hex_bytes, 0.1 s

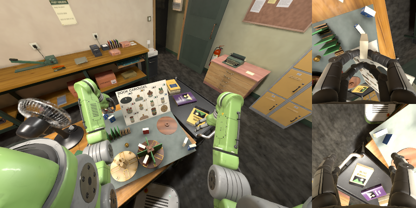R 319 582 307, 0 100 0, -98 0 17, 126, tips 18 -74 147, 18 74 147, -18 74 147, -18 -74 147. L -307 558 458, 10 95 29, -8 -29 96, 12, tips 19 13 146, 18 -15 146, -18 -6 147, -18 4 147. Base. Head 10 48. Camera 792, 0 75 67, 100 0 0

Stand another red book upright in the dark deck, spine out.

7F580C80280080080000080080080080080080080080080080080080080E80A80C800800800FFF8008008008008008008008008008008008007E27E27FF800800
